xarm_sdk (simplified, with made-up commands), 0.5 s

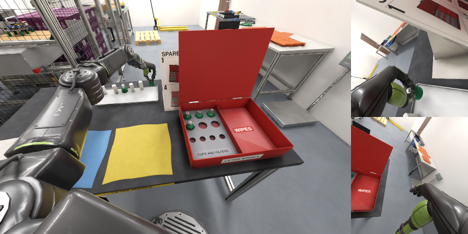R 454 -364 434, 0 0 -100, 100 0 0, 96, tips 15 -12 123, 21 106 124, 4 106 125, -13 107 122, -28 104 102. L 715 412 86, 15 8 -99, -91 41 -11, 7, tips 15 -34 124, 23 -52 125, 6 -59 125, -10 -42 57, -22 -41 51. Base. Head 20 46. Camera 99 28 484, 65 24 -72, 34 -94 0
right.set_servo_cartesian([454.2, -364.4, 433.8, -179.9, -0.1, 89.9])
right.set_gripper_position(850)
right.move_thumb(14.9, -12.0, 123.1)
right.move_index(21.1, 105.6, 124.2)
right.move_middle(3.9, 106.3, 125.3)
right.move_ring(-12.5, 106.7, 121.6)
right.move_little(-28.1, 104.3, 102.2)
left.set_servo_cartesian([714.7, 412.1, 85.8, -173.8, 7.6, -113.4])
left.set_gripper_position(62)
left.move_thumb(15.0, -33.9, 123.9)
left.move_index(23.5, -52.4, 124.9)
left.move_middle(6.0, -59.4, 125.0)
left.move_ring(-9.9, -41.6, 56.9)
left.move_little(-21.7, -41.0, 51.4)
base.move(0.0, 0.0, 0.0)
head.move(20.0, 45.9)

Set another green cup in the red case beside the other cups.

right.set_servo_cartesian([453.7, -364.2, 434.1, -180.0, -0.1, 89.9])
left.set_servo_cartesian([645.0, 401.2, 129.4, -173.8, 7.6, -113.4])
left.set_gripper_position(0)
left.move_thumb(16.1, -45.7, 120.7)
left.move_index(22.5, -47.8, 123.1)
left.move_middle(5.9, -52.4, 122.0)
left.move_ring(-9.9, -42.1, 56.2)
left.move_little(-21.5, -41.5, 50.9)
base.move(0.2, 0.0, 0.0)
head.move(19.8, 45.9)
